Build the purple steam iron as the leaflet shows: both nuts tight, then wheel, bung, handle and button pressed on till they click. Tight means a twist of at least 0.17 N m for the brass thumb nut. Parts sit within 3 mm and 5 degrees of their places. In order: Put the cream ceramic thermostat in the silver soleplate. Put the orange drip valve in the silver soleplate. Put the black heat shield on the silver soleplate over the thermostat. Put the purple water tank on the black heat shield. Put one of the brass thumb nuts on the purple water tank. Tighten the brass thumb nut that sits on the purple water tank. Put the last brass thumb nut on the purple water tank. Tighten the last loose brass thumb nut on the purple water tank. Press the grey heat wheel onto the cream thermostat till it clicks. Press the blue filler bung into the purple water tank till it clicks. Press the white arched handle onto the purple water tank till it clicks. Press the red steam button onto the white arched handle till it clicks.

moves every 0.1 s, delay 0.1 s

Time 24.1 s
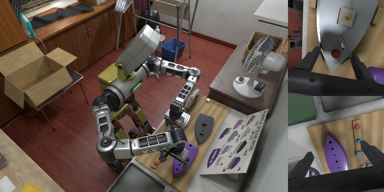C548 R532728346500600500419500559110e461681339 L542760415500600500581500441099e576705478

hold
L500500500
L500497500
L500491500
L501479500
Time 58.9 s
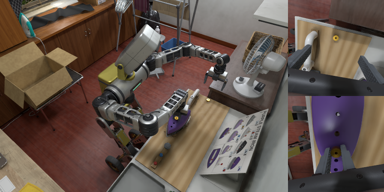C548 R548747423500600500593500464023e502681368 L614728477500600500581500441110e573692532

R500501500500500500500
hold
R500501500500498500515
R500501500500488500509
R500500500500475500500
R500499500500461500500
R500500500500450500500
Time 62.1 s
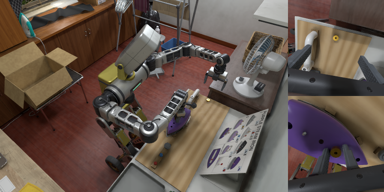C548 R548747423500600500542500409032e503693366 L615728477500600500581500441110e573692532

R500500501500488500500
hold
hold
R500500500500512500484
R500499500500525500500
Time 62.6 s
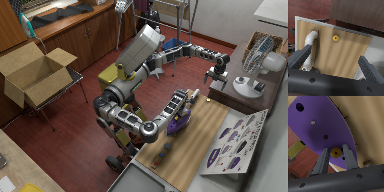C548 R548747423500600500550500413032e503693367 L615728477500600500581500441110e573692532

R500499499500539500500
R500499499500550500500
R500499499500556500500e499495499
R500499499500557500500
R500499499500556500490
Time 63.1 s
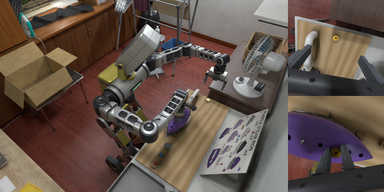C548 R548747423500600500470500405023e503692366 L615728477500600500581500441110e573691532

R499499499500556500500
R499499500500557500500
R499500500500557500500
R499500500500556500500
R499500500500556500500
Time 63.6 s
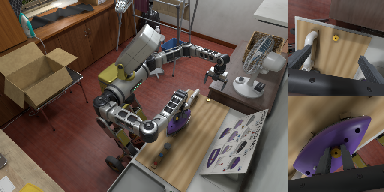C548 R548747423500600500402500478023e503691366 L615728477500600500581500441110e573691532

R499500500500557500500e500493501
R499500500500557500500
R499500500500556500500
R499500500500556500500
R499500501500556500500
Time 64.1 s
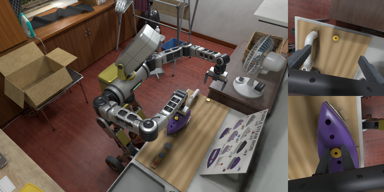C548 R548747423500600500431500573023e503688366 L615728477500600500581500441110e573692532

R500500501500557500500
R500500501500557500500
R500500501500556500500
R500500501500556500500
R500500501500556500500
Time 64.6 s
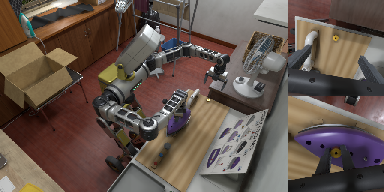C548 R548747423500600500528500596023e503686367 L615728477500600500581500441110e573692532

R500500500500557500500
R500500500500557500500e499492501
R500500500500556500500
R501500500500556500500
R501500500500557500500
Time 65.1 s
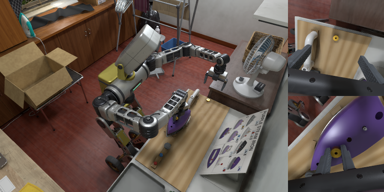C548 R548747423500600500597500525023e503683368 L615728477500600500581500441110e573692532

R501500500500553500500
R500500500500533500500
R500500500500512500500
hold
hold
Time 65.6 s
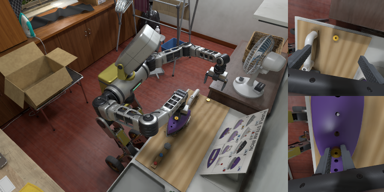C548 R548747423500600500594500465023e502681368 L615728477500600500581500441110e573692532

R500500500500489500515
R500500500500475500509
R500500500500460500500
R500500500500450500500
R499500500500445500500
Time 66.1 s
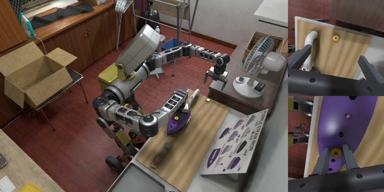C548 R548747423500600500598500517032e503683368 L615728477500600500581500441110e573692532

R499500500500444500500
R500500500500443500500
R500500500500443500500
R499500500500444500500
R499500500500444500500
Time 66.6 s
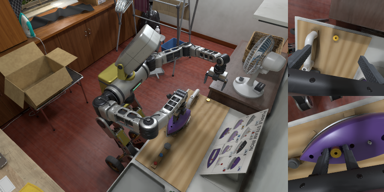C548 R548747423500600500535500594032e503686367 L615728477500600500581500441110e573692532

R500500500500444500500
R500500499500444500500
R500500499500444500500
R500500499500443500500
R501500500500443500500
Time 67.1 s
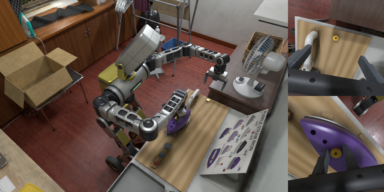C548 R547747423500600500446500584032e503689366 L615728477500600500581500441110e573692532

R501500500500444500500
R500500500500444500500
R500500499500444500500
R500500499500443500500
R501500500500443500500
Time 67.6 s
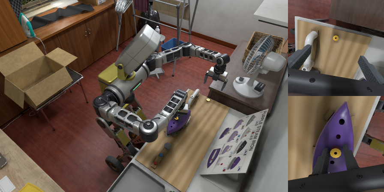C548 R548747422500600500401500485032e503691366 L615728477500600500581500441110e573692532

R501500500500444500500
R500500500500444500500
R500500500500444500500
R500500501500443500500
R501500501499443500500
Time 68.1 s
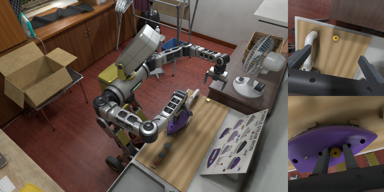C548 R548747422500600500453501412032e503692366 L615728477500600500581500441110e573692532

R500500500499444500500
R500500500500444500500
R500500500500447500500
R501500500500467500500
R500500501500488500500
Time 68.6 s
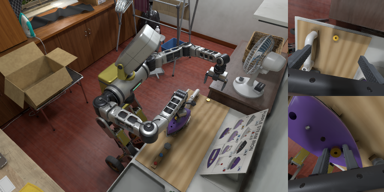C548 R548747423500600500548500412032e503693366 L615728477500600500581500441110e573692532

hold
hold
R500500500500512500484
R500500500500525500500
R500500499500539500500
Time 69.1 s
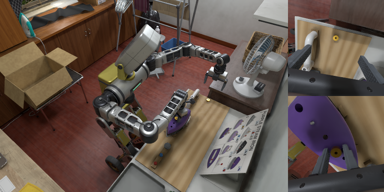C548 R548747423500600500541500409023e503693366 L615728477500600500581500441110e573692532

R500500499500550500500
R500500499500555500500e499494499
R500500499500557500500
R500500500500557500490
R500500500500557500500
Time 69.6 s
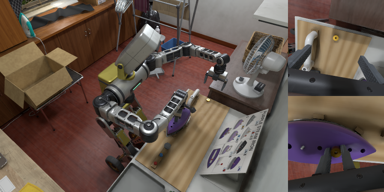C548 R548747423500600500451500413023e503691366 L614728477500600500581500441110e573691533

R500500500500556500500
R500500500500556500500
R500500500500556500500
R500500500500557500500
R500500500500557500500
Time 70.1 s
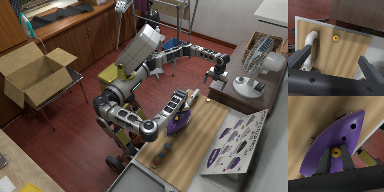C548 R548747423500600500400500498023e503690366 L614728477500600500581500441110e573691533

R500500500500556500500
R500500500500556500500
R500500500500557500500e498493499
R500500500500557500500
R500500500500556500500
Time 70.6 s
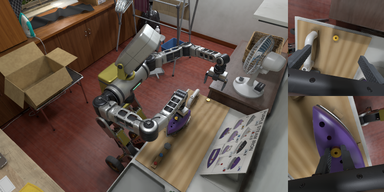C548 R548747423500600500448500585023e503688367 L615728477500600500581500441110e573692532

R500500500500556500500
R500500500500557500500
R500500500500557500500
R500500500500556500500
R500500500500556500500
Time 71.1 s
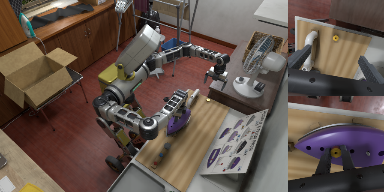C548 R548747423500600500547500588023e503686367 L615728477500600500581500441110e573692532

R500500500500557500500
R500500500500557500500
R500500500500556500500
R500500500500556500500
R500500500500553500500
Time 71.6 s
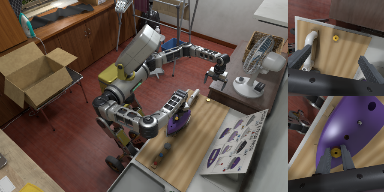C548 R548747423500600500600500504023e502683368 L615728477500600500581500441110e573692532

R500500500500534500500
hold
hold
hold
R500500500500488500514
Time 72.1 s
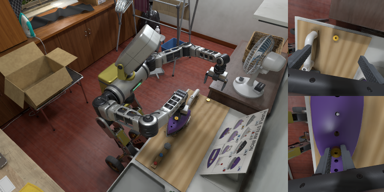C548 R548747423500600500594500465023e502682368 L615728477500600500581500441110e573692532

R500500500500475500509
R500500500500461500500
R500500500500450500500
R500500500500444500500
R500500500500443500500
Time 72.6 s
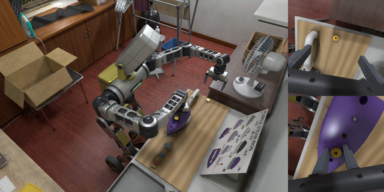C548 R548747423500600500596500527032e503685367 L615728477500600500581500441110e573692532

R500500500500444500500
R499501500500444500500
R499500500500443500500
R500500500500443500500
R500500500500444500500
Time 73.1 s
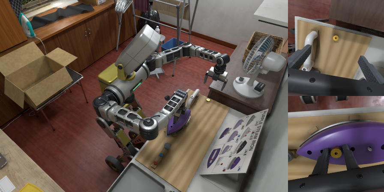C548 R548747423500600500514500599032e503687367 L615728477500600500581500441110e573692532

R500500499500444500500
R500500499500443500500
R500500500500443500500
R500500500501444500500
R500500500501444500500
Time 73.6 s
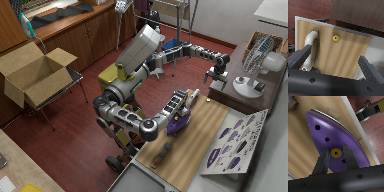C548 R548747423500600500429500570032e503690366 L615728477500600500581500441110e573692532

R500500499500444500500
R500500499500443500500
R501500500500443500500
R501500500500444500500
R500500500500444500500
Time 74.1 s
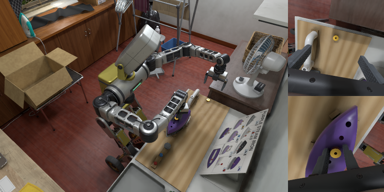C548 R548747422500600500403500474032e503692366 L615728477500600500581500441110e573692532

R500500500500443500500e500500500
R500500500500443500500
R500500500500444500500
R500501500500444500500
R501500500500444500500
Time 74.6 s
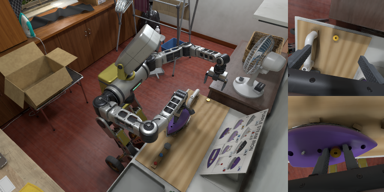C548 R548747423500600500473500404032e503692366 L615728477500600500581500441110e573692532

R501500501500443500500
R500500501500447500500
R500500500500467500500
R500500500500488500500
R500500500500498500500
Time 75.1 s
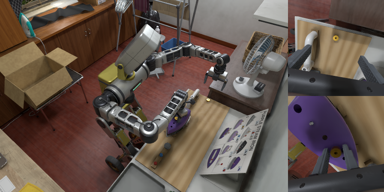C548 R548747423500600500552500414032e503693366 L615728477500600500581500441110e573692532

hold
R500500500500502500484
R500499500500512500500
R500499499500524500500
R500499499500539500500
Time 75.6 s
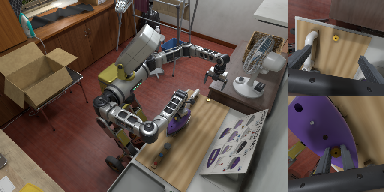C548 R548747423500600500542500409023e503693366 L615728477500600500581500441110e573692532

R500499499500550500500
R500499499500555500490
R500499499500557500500
R500499499500557500500
R500499499500557500500
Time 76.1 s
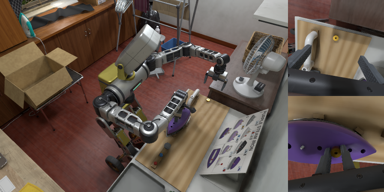C548 R548747423500600500451500413023e503692366 L615728477500600500581500441110e573692532

R500499499500557500500e500492501
R499499499500556500500
R499499499500556500500
R499499499500557500500
R499499499500557500500
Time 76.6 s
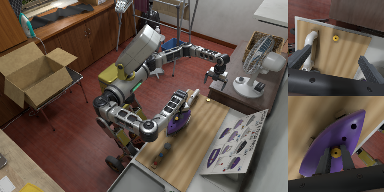C548 R548747423500600500400500497023e503690366 L615728477500600500581500441110e573692532

R499499500500557500500
R499499500500557500500
R499499500500556500500
R499499500500556500500
R499499500500557500500
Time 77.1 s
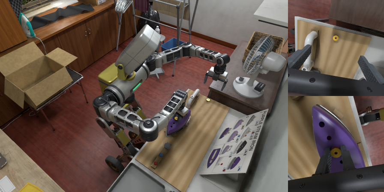C548 R548747423500600500447500585023e503688366 L615728477500600500581500441110e573692532

R499499500500557500500
R499500500500557500500
R500500500500557500500
R500500500500557500500
R500500500500556500500
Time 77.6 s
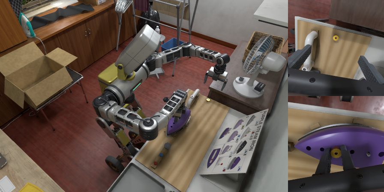C548 R548747423500600500547500588022e503686367 L614728477500600500581500441110e573692532

R500500500500557500500
R501500500500558500500
R501500500500558500490
R500500500500557500490
R500500500500553500490e499492501
